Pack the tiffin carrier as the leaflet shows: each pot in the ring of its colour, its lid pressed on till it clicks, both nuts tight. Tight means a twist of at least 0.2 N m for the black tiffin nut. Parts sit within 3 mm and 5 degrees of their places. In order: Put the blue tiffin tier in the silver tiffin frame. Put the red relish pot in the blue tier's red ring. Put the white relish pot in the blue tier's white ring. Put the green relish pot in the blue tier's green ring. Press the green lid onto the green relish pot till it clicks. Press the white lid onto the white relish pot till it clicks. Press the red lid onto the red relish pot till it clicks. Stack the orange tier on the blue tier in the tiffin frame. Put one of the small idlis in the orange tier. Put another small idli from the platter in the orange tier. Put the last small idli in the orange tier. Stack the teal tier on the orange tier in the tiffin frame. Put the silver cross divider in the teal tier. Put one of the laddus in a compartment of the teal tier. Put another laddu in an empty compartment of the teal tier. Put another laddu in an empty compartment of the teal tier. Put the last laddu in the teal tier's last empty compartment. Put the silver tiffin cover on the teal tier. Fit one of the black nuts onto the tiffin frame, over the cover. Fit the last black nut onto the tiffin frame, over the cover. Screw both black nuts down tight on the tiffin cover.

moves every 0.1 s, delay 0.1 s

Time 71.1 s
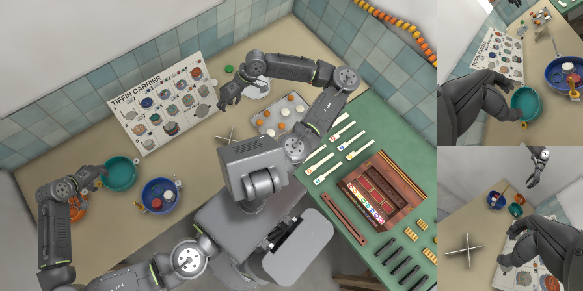C568 R514743393499600500410499456044t513511604i520567606m505567606r491533556l482533550e607708385 L398748316500600500458500409043t513488604i520433605m506433605r492466555l482467550e409704226

R545500553501525500500e525503475
R546500553500525500500e520504478 Le500496500
R546501553500525500500
R546500553500525499500
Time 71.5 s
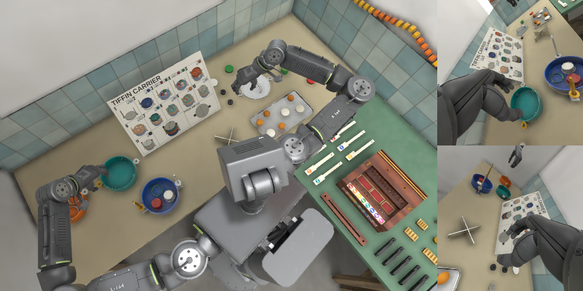C568 R528743410499600500402499482044t513511604i520567606m505567606r491533556l482533550e614709377 L398748316500600500458500409043t513488604i520433605m506433605r492466555l482467550e409704226

R546501552501525499500
R546500553501525499500
R545500552501525499500
R546500553501525499500
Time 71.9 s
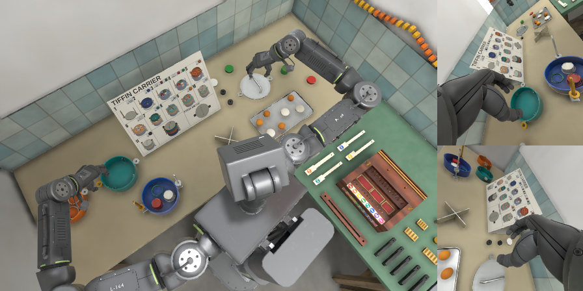C568 R543743427499600500401499510044t513511604i520567606m505567606r491533556l482533550e617709374 L398748316500600500458500409043t513488604i520433605m506433605r492466555l482467550e409703226

R546500553501525499500
R546500553501525500500
R545502552501525500500
R545504552501525499500
